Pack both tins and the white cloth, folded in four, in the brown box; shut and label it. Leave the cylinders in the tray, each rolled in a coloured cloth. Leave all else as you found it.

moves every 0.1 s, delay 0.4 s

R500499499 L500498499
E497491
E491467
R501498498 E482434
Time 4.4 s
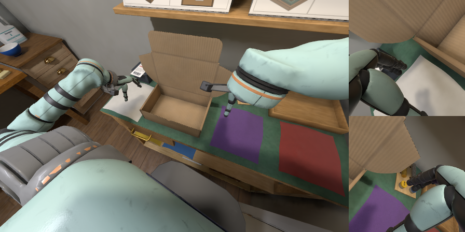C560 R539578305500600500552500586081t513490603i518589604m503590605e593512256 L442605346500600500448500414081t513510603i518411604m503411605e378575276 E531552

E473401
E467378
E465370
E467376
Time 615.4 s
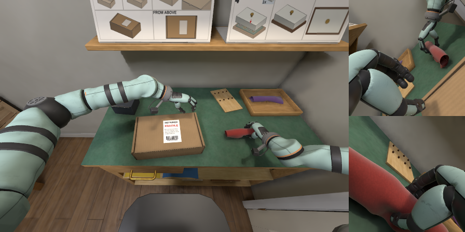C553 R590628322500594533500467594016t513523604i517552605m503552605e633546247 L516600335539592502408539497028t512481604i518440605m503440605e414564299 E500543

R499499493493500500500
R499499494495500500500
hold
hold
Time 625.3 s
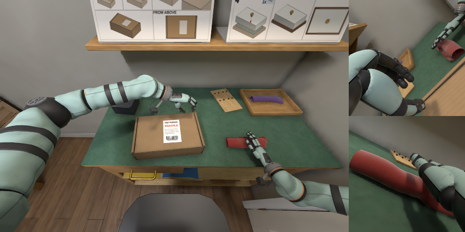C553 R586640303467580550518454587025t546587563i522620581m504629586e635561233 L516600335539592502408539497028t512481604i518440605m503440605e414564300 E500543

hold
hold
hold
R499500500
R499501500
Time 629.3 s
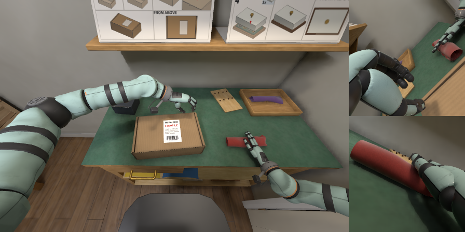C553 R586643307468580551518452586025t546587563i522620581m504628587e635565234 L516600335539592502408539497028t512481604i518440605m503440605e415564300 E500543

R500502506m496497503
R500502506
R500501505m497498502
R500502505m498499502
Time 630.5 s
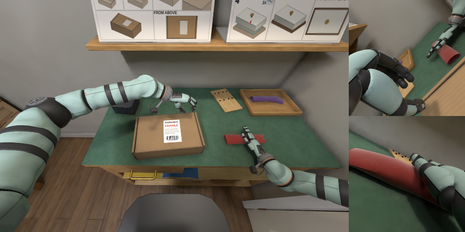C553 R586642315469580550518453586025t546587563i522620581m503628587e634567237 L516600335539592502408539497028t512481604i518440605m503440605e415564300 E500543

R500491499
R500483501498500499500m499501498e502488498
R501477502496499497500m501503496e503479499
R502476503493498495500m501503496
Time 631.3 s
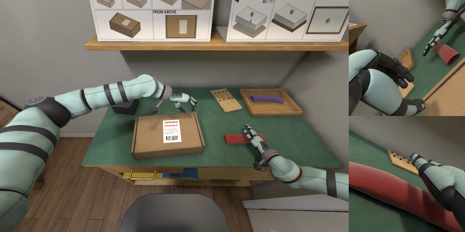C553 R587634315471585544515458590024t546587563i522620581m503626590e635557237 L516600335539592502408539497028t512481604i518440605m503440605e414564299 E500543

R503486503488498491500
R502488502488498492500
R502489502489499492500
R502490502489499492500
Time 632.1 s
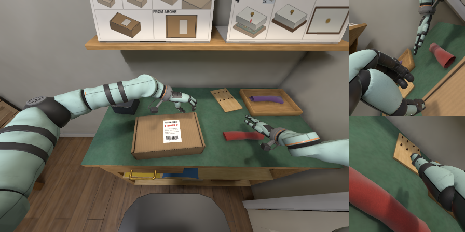C553 R591622318493599512502488599024t546587563i522620581m504626589e633540242 L516600335539592502408539497028t512481604i518440605m503440605e414564299 E500543

hold
hold
hold
Rt503499500i500499502
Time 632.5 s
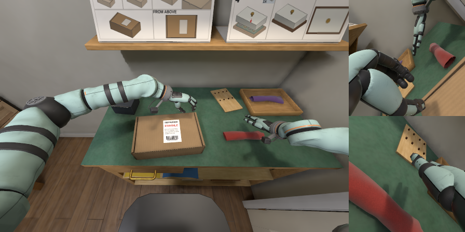C553 R591620318499600503500497600024t546587563i522620581m504626589e633539244 L516600335539592502408539497028t512481604i518440605m503440605e414563299 E500543

Rt516484509i499492509m500499501
Rt518460525i497482516m500487509
Rt501436537i496474519m499475514
Rt465422535i496476515m500467513
Rt453435521i498484509
Rt462459506m500486503
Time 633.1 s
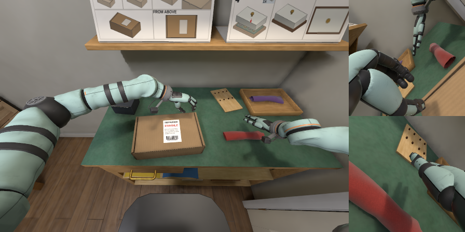C553 R591620318499600503500497600028t555581567i522617586m504625590e633539244 L516600335539592502408539497028t512481604i518440605m503440605e414564299 E500543

Rt481480498
Rt489492497
R499499499t493499500i500497501m500496500
R498501501
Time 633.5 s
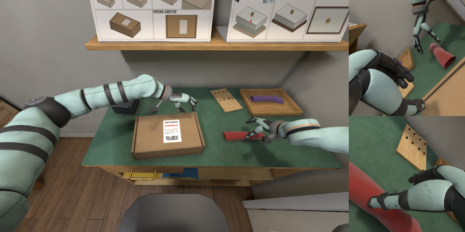C553 R591620318499600503500497600077t529502606i518591603m504592605e633539244 L516600335539592502408539497028t512481604i518440605m503440605e414564299 E500543

R498503503499499499500t498507501i500492501m500496500
R498505504m500496500
R497506503t500507500i500494500m500496499
R498507502t500505500i500495500m500496500
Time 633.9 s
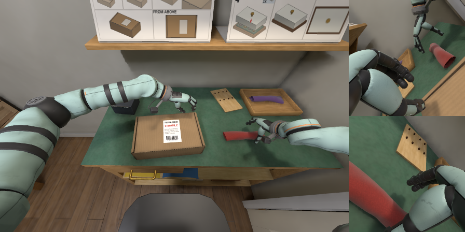C553 R591621318499600503500497600081t514491604i518588604m504588606e633540244 L516600335539592502408539497028t512481604i518440605m503440605e414564299 E500543

R499507502500499499500t500505500i500495500m500495500
R499508501t500505500i500495500m500494500
R499508500i500496500
R499507500t500503500m500495500
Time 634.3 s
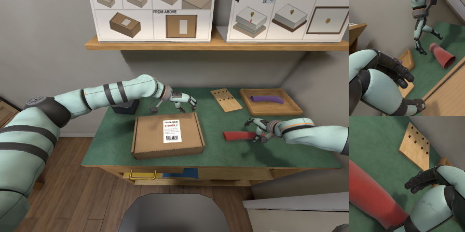C553 R591624320499600502499498600070t513498604i518580605m504583605e633543247 L516600335539592502408539497028t512481604i518440605m503440605e414564299 E500543

R499507500t500503500i500498500m500499500
R499507499t500509500i500494500m500497500
R499506499t500501500i500499500m500499500
R499504499m500498500
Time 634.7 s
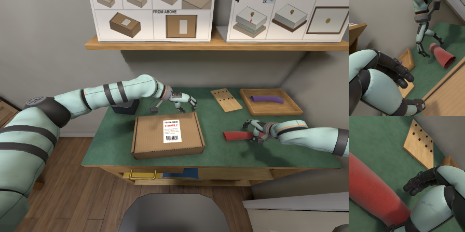C553 R591628321500600502498498600060t513503604i518575605m504577605e633546248 L516600335539592502408539497028t512481604i518440605m503440605e414564299 E500543

R499501499
hold
Rm500499500
hold
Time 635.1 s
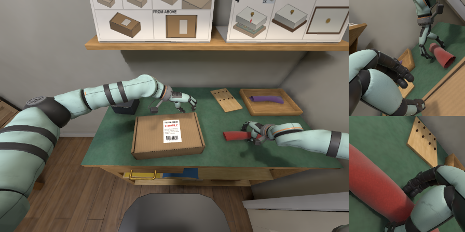C553 R591632321500600502498498600052t513508604i518571605m504575605e632548249 L516600335539592502408539497028t512481604i518440605m503440605e414564299 E500543

hold
Rt500501500i500499500
R499499500t500506500i500496500m500498500
Rt500502500i500498500
Rt500504500i500498500
Rt500509500i500494500m500496500
Rt499500500i500499500m500498500
Rt500502500i500497500m500495500
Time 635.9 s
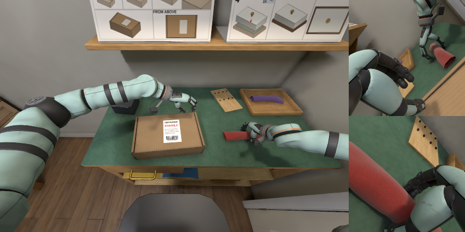C553 R590632321500600502498498600051t513508604i518571605m504573605e632549249 L516600335539592502408539497028t512481604i518440605m503440605e414564299 E500543

R499498500t500502500i500498500m500498500
Rt500502500
Rt501500500i500499500m500498500
Rt500505500i500496500m500497500
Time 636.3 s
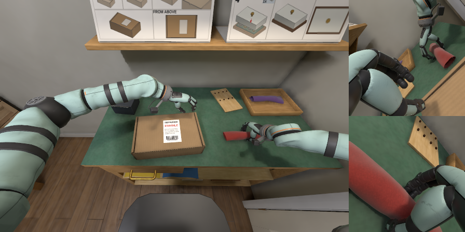C553 R590632321500600502498498600043t513513605i518567605m504570605e632549249 L516600335539592502408539497028t512481604i518440605m503440605e414564299 E500543

Rt500501500i500498500m500498500
Rt500502500
Rt500508498i500494499m500497499
R500498500t500504500i500496500m500495500
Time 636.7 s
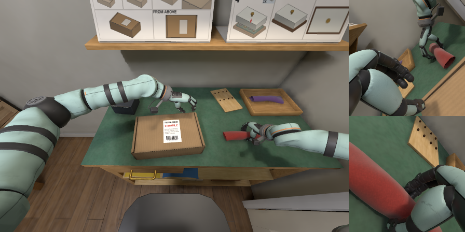C553 R590632321500600502498498600040t513513605i518565605m504567605e632549249 L516600335539592502408539497028t512481604i518440605m503440605e414564299 E500543

hold
R499498500t500498500i500501500m500501500
Rt500506499i500496499m500499500
Rt501513497i500492498m500497499
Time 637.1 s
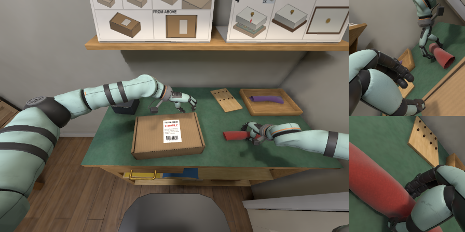C553 R590632322500600502498498600032t513518604i518561605m504564605e632549250 L516600335539592502408539497028t512481604i518440605m503440605e414564299 E500543

Rt501516496i500489498m500495499
hold
Rt501512497i500491498
Rt501510498i499492498
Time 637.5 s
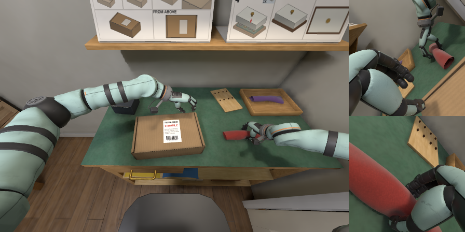C553 R591632322500600502498498600028t513519604i518559605m504562605e632549250 L516600335539592502408539497028t512481604i518440605m503440605e414564299 E500543

Rt501508499i499494499m500498500
Rt501506499i499495499m500499500
Rt501505499i500496499
Rt501504499
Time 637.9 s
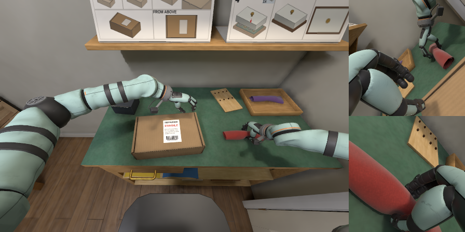C553 R591632322500600502498498600025t512521604i518558605m504560605e632549250 L516600335539592502408539497028t512481604i518440605m503440605e414564299 E500543

Rt501507499i500495499
Rt501512497i500491498m500497499
Rt502516496i500489498m500496499
Rt502516496
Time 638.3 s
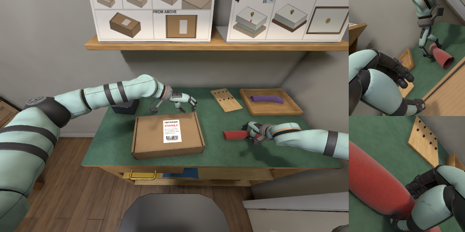C553 R591632322500600502498498600026t512521604i518558605m504560605e632549250 L516600335539592502408539497028t512481604i518440605m503440605e414564299 E500543

Ri499489497m500496499
Rt502517496m500495499
Ri499488497
hold
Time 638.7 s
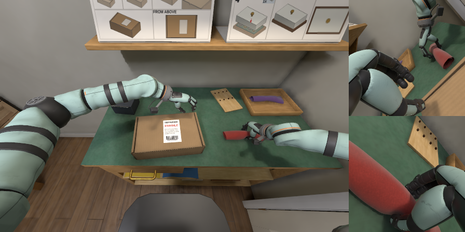C553 R591632322500600502498498600025t512521604i518558605m504560605e632549250 L516600335539592502408539497028t512481604i518440605m503440605e414564299 E500543

Rm500495499
hold
Rt501517495
Ri499487496m500494498
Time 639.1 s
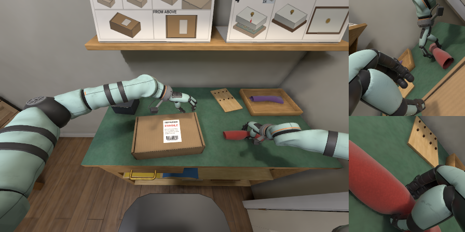C553 R591632322500600502498498600024t513521604i518558605m504559605e632549250 L516600335539592502408539497028t512481604i518440605m503440605e414564299 E500543

hold
hold
hold
Ri500489497
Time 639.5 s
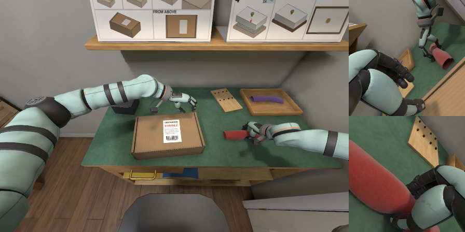C553 R590632322500600502498498600024t513522604i518558606m504559605e632549250 L516600334539592502408539497028t512481604i518440605m503440605e414564299 E500543

hold
hold
hold
hold
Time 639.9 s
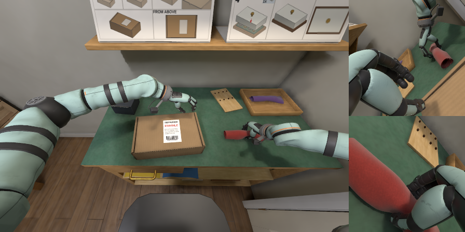C553 R590632322500600502498498600022t513522604i517556605m504558605e632549250 L516600335539592502408539497028t512481604i518440605m503440605e414564299 E500543

hold
hold
hold
hold
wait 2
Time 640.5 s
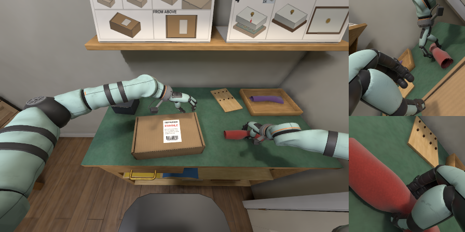C553 R591632322500600502498498600022t513523604i517556605m504558605e632549250 L516600335539592502408539497028t512481604i518440605m503440605e414564299 E500543

hold
R499496499
R500493499
R500490500
R501488501501500500500
R502488502
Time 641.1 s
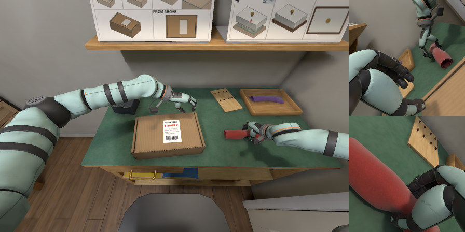C553 R590632322500600502498498600022t513523604i517556605m504558605e632549250 L516600334539592502408539497028t512481604i518440605m503440605e414564299 E500543

R503488502501500500500
R504488502
R503488502502500500500
R503489503
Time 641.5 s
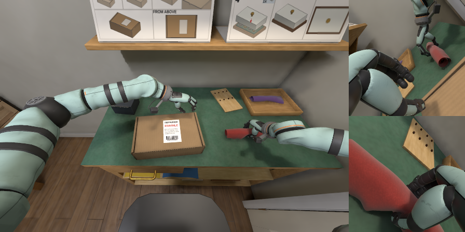C553 R591628323500600502498498600021t512524604i517556605m504558605e632546248 L516600334539592502408539497028t512481604i518440605m503440605e414564299 E500543

R503490502501500500500
R502492501501500500500
R501494501
hold
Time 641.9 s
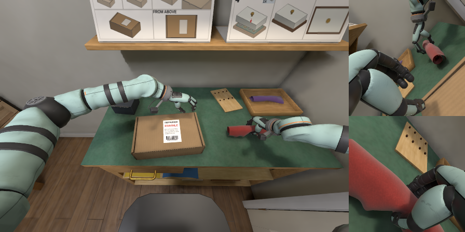C553 R593624324500600504498496600021t512524604i517556605m504558605e633543247 L516600334539592502408539497028t512481604i518440605m503440605e414564299 E500543

R500497499
hold
hold
hold
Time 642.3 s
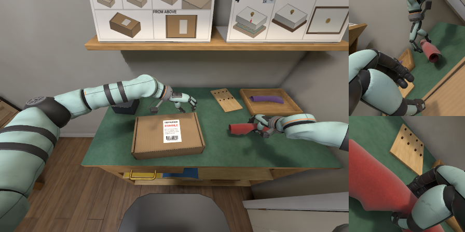C553 R594622325500600505498495600021t512524604i517556605m504558605e633542247 L516600334539592502408539497028t512481604i518440605m503440605e414564299 E500543

hold
R503496502501500500500
R508493505502500500500
R513491508502500500500
R516490511503500500500
R517490512503500500500
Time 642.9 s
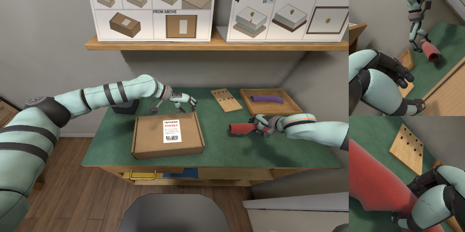C553 R595621325500600505498495600021t513524604i517556605m504558605e633542246 L516600334539592502408539497028t512481604i518440605m503440605e414564299 E500543

R517489511503500500500
R517489511503500500500
R517490511503500499500
R517492512504500499500
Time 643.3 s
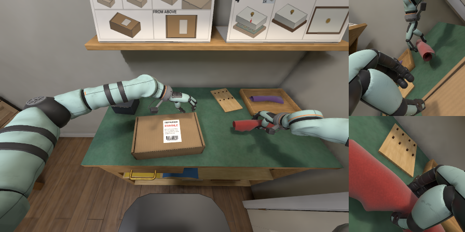C553 R601618330499600509498491600020t513524604i517556605m504558605e633540245 L516600334539592502408539497028t512481604i518440605m503440605e414564299 E500543

R517493514504501500500
R516495515503501500500
R516497515503500499500e498503510
R516498515503500499500
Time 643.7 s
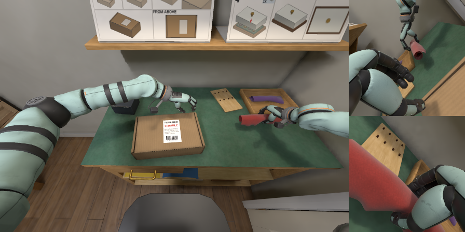C553 R609615336500599513498487599020t513524604i517556605m504558605e632539245 L516600334539592502408539497028t512481604i518440605m503440605e414564299 E500543

R515496515503501500500
R515497515504501500500
R516497515
R516497516503500499500
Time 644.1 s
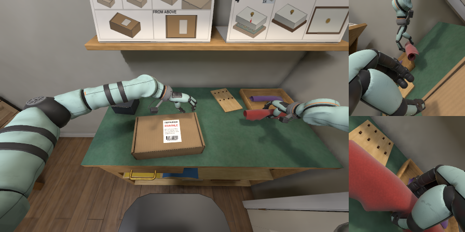C553 R617614343500598518498482598020t513524604i517556605m504558605e632541249 L516600335539592502408539497028t512481604i518440605m503440605e414564299 E500543

R516497516504500500500
R516497515504500500500
R516496515503501499500
R516496516503501499500
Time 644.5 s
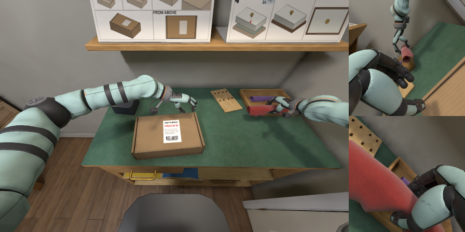C553 R624614350500598521499479598020t513524604i517556605m504558605e631543253 L516601335539592502408539497028t512481604i518440605m503440605e414564299 E500543

R516497516503500499500
R516498515503500500500
R515498515504501500500
R514499516506501499500
